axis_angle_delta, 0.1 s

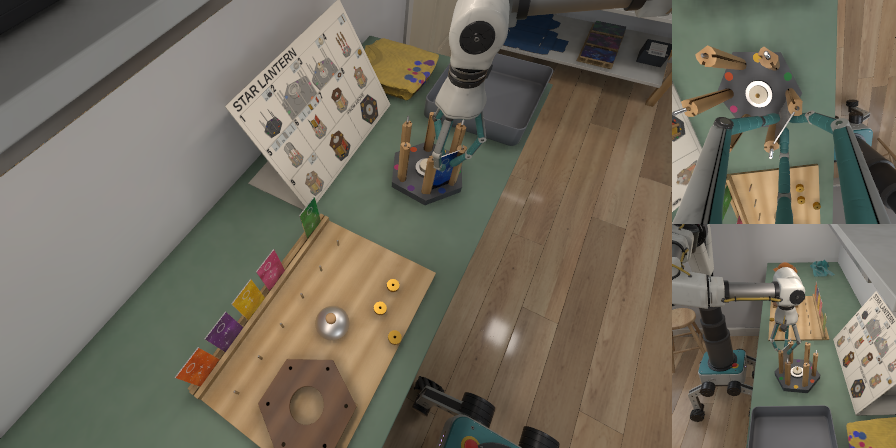R 411 -467 113, -2 1 -100, -78 62 2, 15, tips 0 -14 200, 12 7 200, -12 8 199. Base. Camera 312 67 706, 33 -41 -85, -86 -51 -8

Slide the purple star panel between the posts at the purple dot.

position: 0.0 0.0 0.7; thumb: 0.0 0.0 0.0; index: 0.0 0.0 0.0; middle: 0.0 0.0 0.0
base: 0.0 0.0 0.0
